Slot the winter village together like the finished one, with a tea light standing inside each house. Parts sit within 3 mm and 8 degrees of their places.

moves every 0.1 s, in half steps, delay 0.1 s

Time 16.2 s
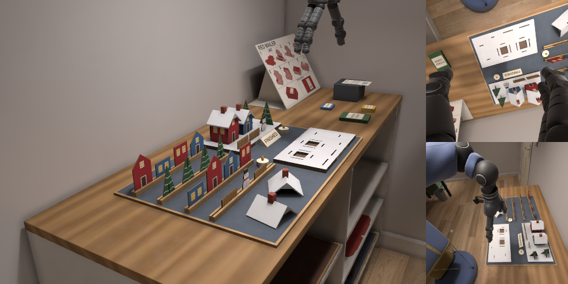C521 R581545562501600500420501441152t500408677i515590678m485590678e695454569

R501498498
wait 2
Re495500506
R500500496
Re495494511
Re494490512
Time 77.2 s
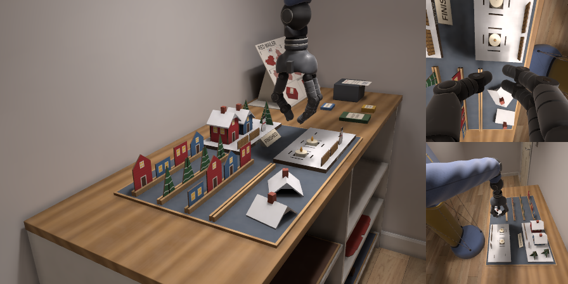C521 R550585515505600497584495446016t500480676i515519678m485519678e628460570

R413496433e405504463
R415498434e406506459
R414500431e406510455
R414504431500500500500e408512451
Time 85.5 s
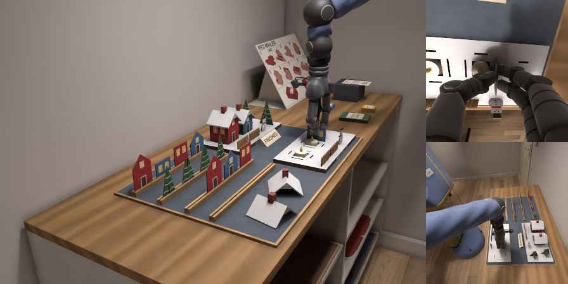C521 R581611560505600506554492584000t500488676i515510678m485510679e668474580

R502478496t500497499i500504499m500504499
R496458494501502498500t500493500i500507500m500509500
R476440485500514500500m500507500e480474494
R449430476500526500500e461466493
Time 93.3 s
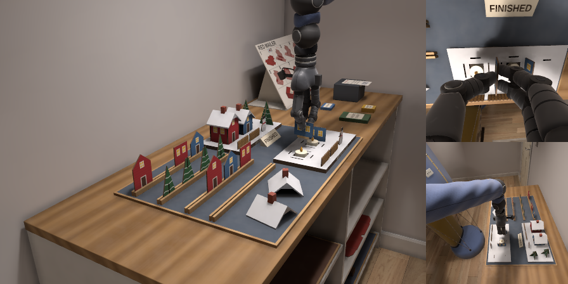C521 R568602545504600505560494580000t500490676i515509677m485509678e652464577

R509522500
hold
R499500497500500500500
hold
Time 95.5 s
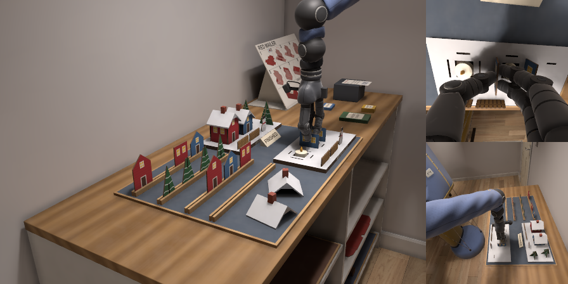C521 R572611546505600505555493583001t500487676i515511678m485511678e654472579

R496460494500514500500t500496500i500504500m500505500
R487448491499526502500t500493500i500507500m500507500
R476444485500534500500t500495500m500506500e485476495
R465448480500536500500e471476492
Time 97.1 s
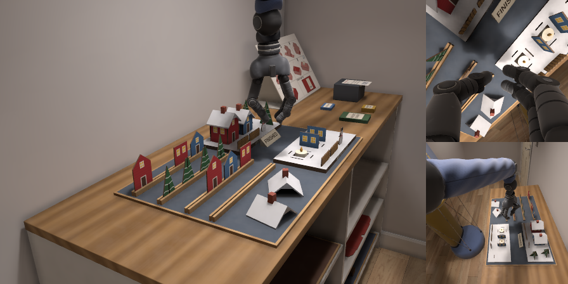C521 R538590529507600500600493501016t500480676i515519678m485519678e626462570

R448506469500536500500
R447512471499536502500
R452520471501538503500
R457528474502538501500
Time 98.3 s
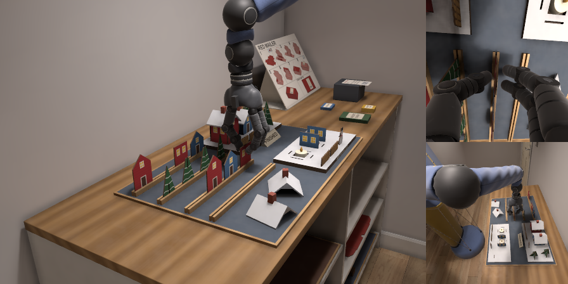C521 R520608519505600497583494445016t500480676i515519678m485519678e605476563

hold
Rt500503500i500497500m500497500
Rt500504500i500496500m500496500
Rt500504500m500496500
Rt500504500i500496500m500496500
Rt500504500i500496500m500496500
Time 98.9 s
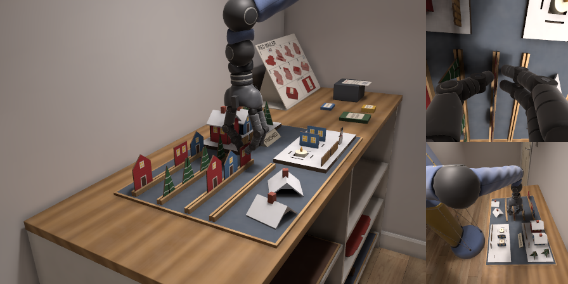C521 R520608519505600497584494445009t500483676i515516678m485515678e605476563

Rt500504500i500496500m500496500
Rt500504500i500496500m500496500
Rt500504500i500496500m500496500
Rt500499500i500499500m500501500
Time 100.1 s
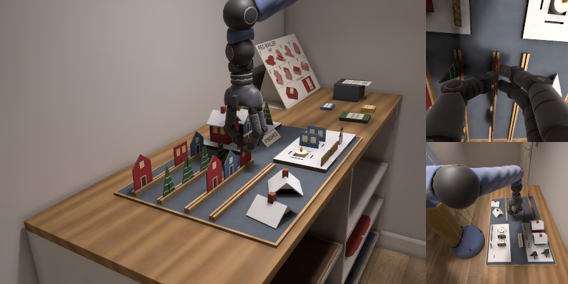C521 R520607519505600497584494446000t500490675i515510677m485510677e605476563

R511456501500482500500
R521458506501470498500
R530464511501464498500
R537472512500462500500
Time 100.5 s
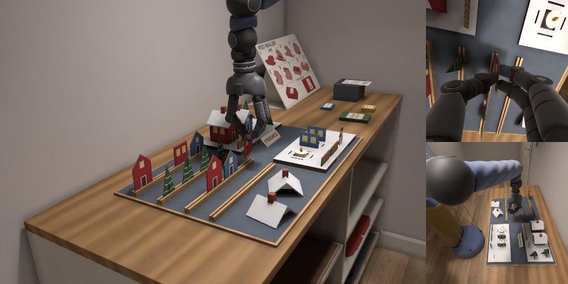C521 R523599520506600498591494459000t500490675i515510677m485510677e608470563

R538478513500464500500e532476512
R542482515500464500500e531474509
R542484515501462498500e534482513
R544486516501462498500e536488514
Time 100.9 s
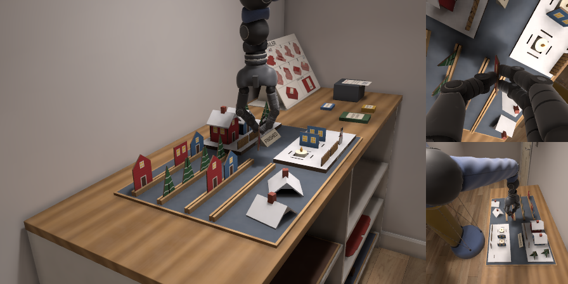C521 R531595524506600499599494486000t500490675i515510677m485510677e615464566

R544490516501464498500e536488514
R544492516500464500500e537488512
R545492514500462500500
R545494514501462498500
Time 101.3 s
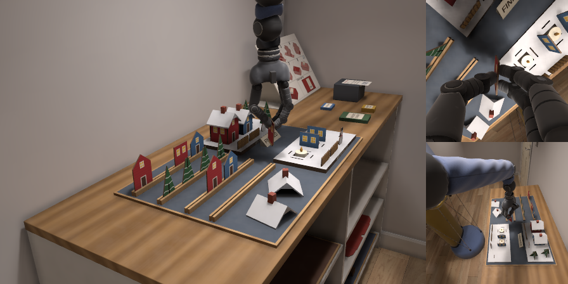C521 R540593528506600501599494513000t500490675i515510677m485510677e623461568

R544496516501464498500
R544498516501464498500
R546498515498464499500
R544500516500464500500
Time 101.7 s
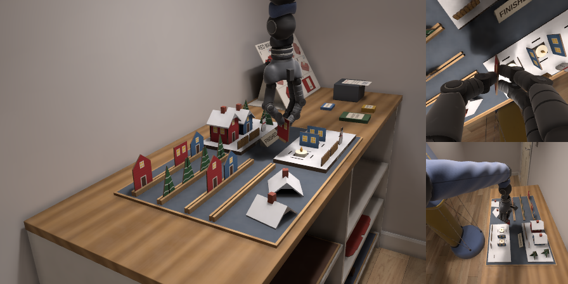C521 R550593532506600503592493540000t500490675i515510677m485510677e631459571

R544502516500462500500e539498511
R545506514501462498500e537496510
R545510514501464498500e539502511
R542514515501464498500e539508511
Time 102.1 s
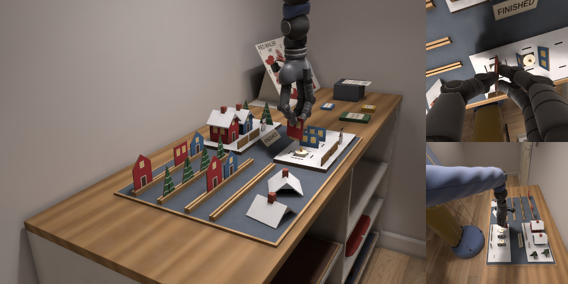C521 R559595535505600504577493563000t500490675i515510677m485510677e640458573

R538520513500464500500
R531526509500464500500e535532515
R520530506500474500500e528546516
R508530502502484501500e514542512
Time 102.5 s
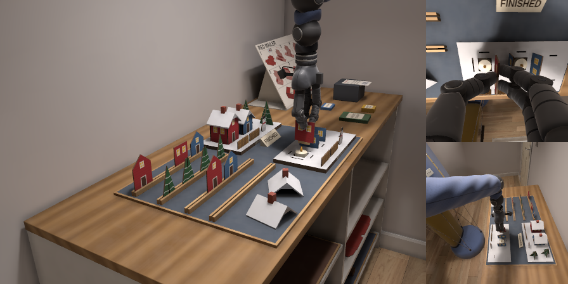C521 R567599538504600505558494581000t500490675i515510677m485510677e647461576

R503518499e500528504
hold
R500496496500500500500
hold
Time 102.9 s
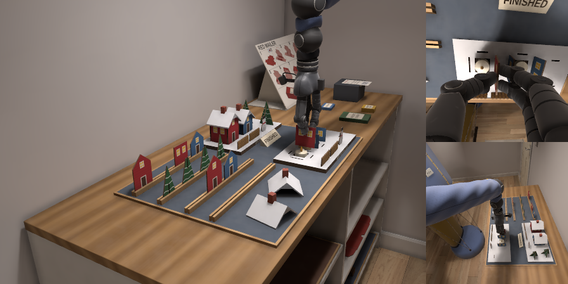C521 R567603539504600505555493583000t500490675i515510677m485510677e648466577

hold
hold
R499500497502500496500
R500502496505500496500
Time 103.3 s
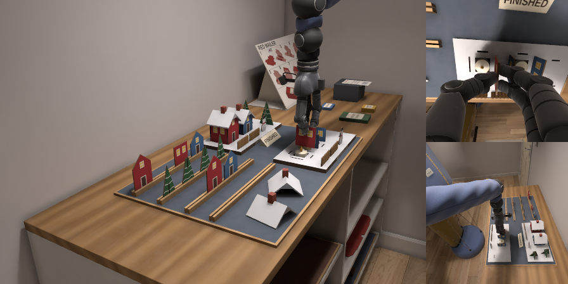C521 R567603539504600505555493584000t500490675i515510677m485510677e649466577

R498504495
R500504496
R501506498
R501508498
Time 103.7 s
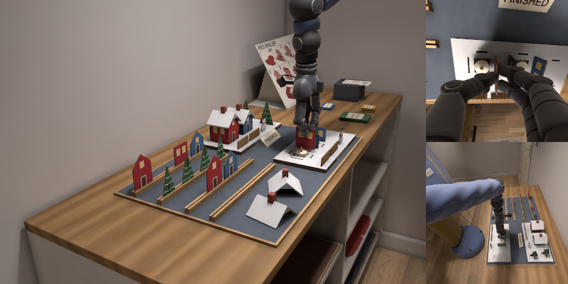C521 R567605539506600507554491583000t500490675i515510677m485510677e645466576

R500510496
R500510496
hold
R501502498
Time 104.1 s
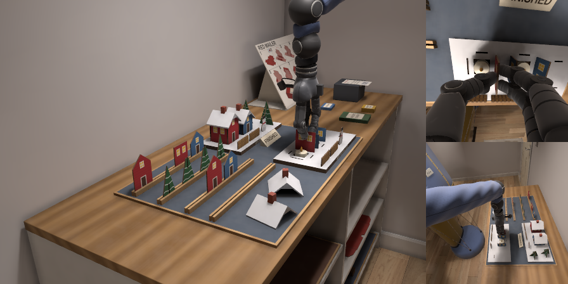C521 R567607539506600507554491583000t500490675i515510677m485510677e645468577

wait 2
R501498498t500516492i500487494m500487494
Rt500505498i500496498m500496498
R502496496t500499500i500501500m500501500
R502494496t500498500i500502500m500502500
R500478496t500497500i500503500m500503500
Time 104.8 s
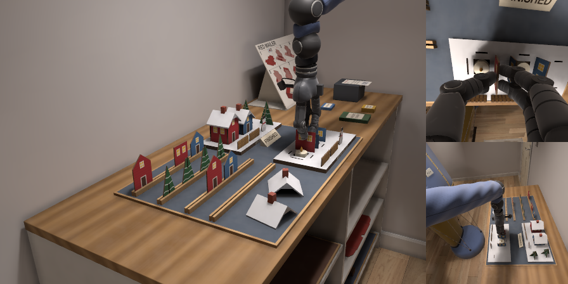C521 R567607539506600507554491583000t500489676i515511677m485511678e645468577

R496460495500502500500t500496500i500504500m500504500
R476444494500514500500t500493500i500506500m500506500
R454442490500528500500i500505501e471472487
R432448488500536500500t500496501e450478483
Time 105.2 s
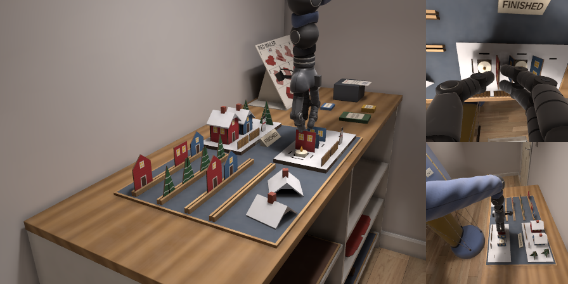C521 R564598538506600507560491580011t500483676i515516677m485516677e645464576

R422458485500536500500m500502501e440486481
R420468486500536500500i500501500e438494482
R418472485500536500500e437494479
R417474487499536502500
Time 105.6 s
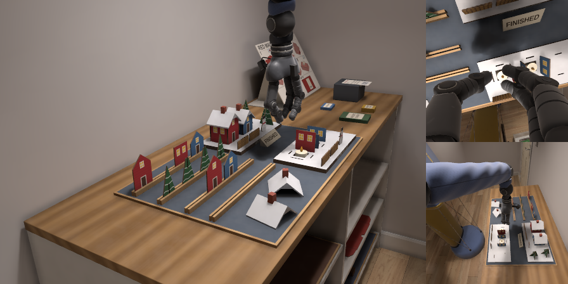C521 R545590536508600504581491558016t500480677i515519678m485519678e629459571

R418478485499536502500
R416480484501536503500
R415482486502536501500e431506472
R413484485502536501500e426482460
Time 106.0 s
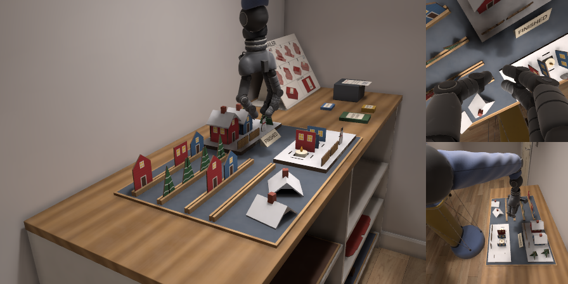C521 R529587533508600502592492538016t500480677i515519678m485519678e619460567

R414488483501536503500e426478456
R414490483501536503500
R417492487499538502500
R417496487501538503500
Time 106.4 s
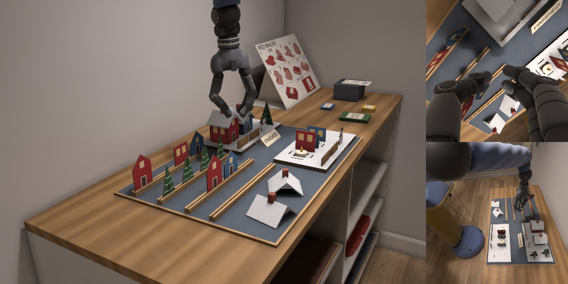C521 R511585530508600500599492511016t500480677i515519678m485519678e603457558

R415502486501536503500
R414506483501534503500
R416510484502536501500
R421518484502536501500
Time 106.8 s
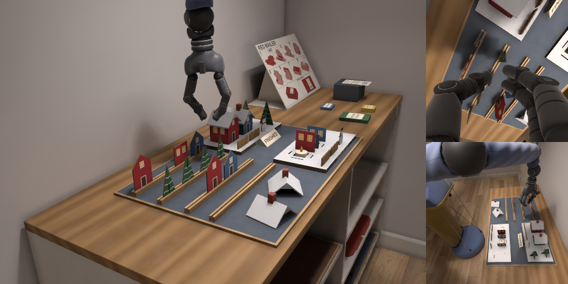C521 R491587528508600498598492481016t500480677i515519678m485519678e586464548

R422528485501536503500e431530447
R430544487501536503500e436524445
R440552490503536504500
R463562493504532502500
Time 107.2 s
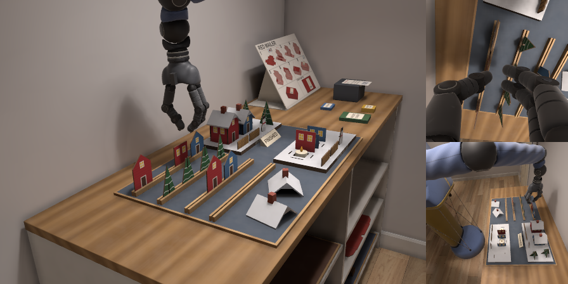C521 R477594525507600497591492459016t500480677i515519678m485519678e576468539

R481566497502526501500
R495554497501514503500
R501536498
R504516497
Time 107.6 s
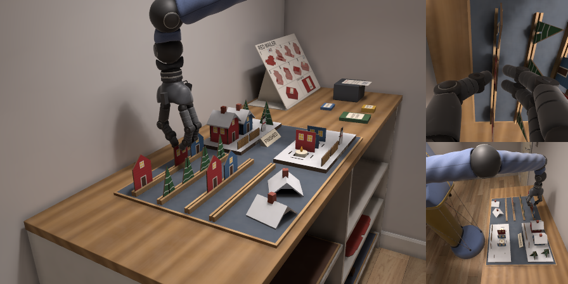C521 R473607525506600497583493445016t500480677i515519678m485519678e570479535

hold
hold
Rt500505500i500496500m500495500
Ri500495500m500494500
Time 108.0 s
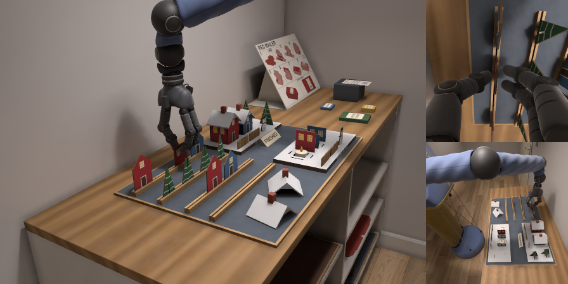C521 R473608525505600497584494445016t500480677i515519678m485519678e570480536

Rt500505500m500494500
Rt500505500i500495500m500494500
Rt500505500i500495500m500494500
Rt500505500i500495500m500494500
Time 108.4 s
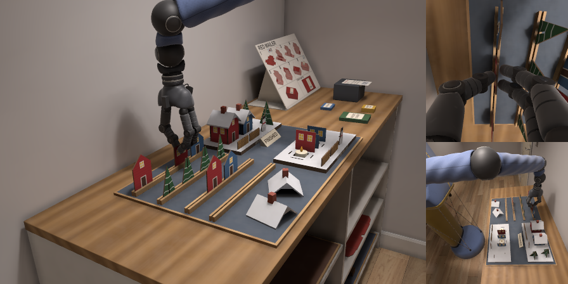C521 R473608525505600497584494445003t500487677i515513678m485512679e570480536

Rt500501500i500495500m500499499
Rt500506497i500497498m500495497
R501492498t500515492i500490495m500487494
R499476497t500524487i500484492m500481491
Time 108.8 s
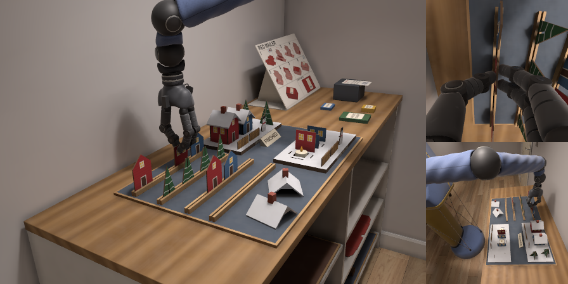C521 R473608525505600497584494445000t500489677i515510678m485510678e570480536

R502456496500498500500t500525486i500482491m500479490
R506436496500488500500t500524487
R515424497500476500500i500482491
R531424496501468498500
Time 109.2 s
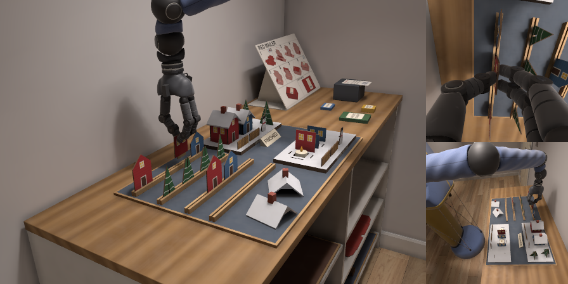C521 R473598525505600497587494450000t500490676i515510677m485509678e572475537

R547434497501464498500
R562450498500464500500
R571460498498464499500e547454531
R577472499499464497500
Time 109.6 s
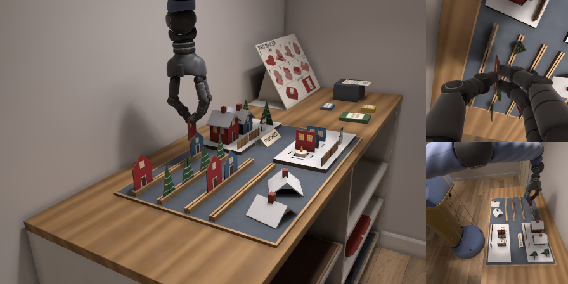C521 R484586525505600499596495474000t500490676i515510677m485509678e580463542

R578480497499462497500
R579488495499462497500
R581490496499464497500
R582494497501464498500
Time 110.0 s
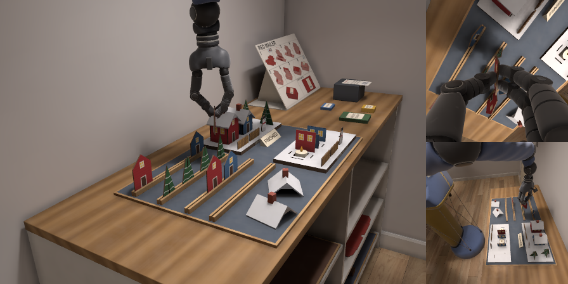C521 R500582525506600500600494502000t500490676i515510677m485509678e592454549

R582500497501464498500
R581502496498464499500
R581506496498462499500e552486526
R580508498501462498500
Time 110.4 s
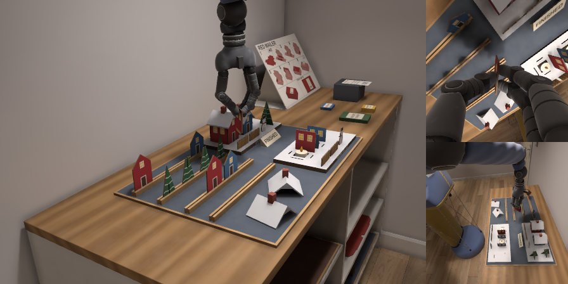C521 R518583525506600502596494528000t500490676i515510677m485509678e604450556

R580510498501464498500
R581514496499464497500
R580516498499464497500
R578518497501464498500
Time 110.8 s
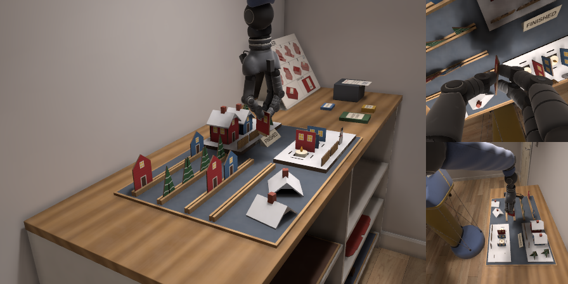C521 R535586525506600504584493553000t500490676i515510677m485509678e616447561

R576522496500464500500e554522530
R576528496500464500500e558544536
R571534498499464497500e551544533
R557544498501468498500e533538524
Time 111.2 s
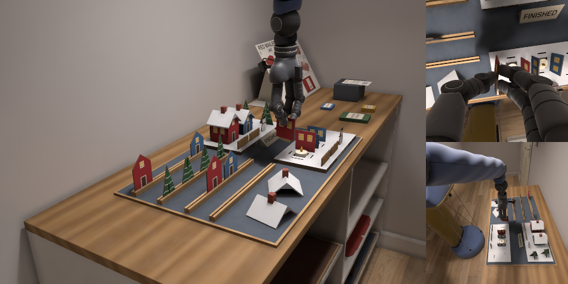C521 R553592525505600505565493576000t500490676i515510677m485509678e630453569

R539550498501474498500
R520544497501484498500e508546515
R505534496500494500500e510556516
R502518496e508540511
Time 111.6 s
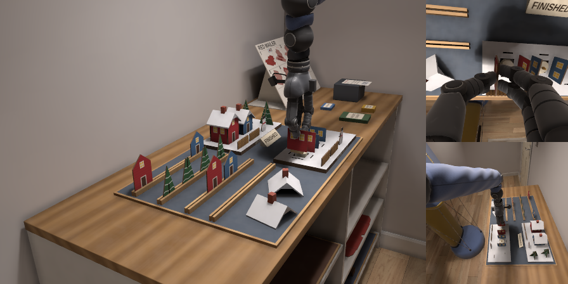C521 R558601525505600506554493584000t500490676i515510677m485509678e631459571

Re506520505
R499494497
hold
hold
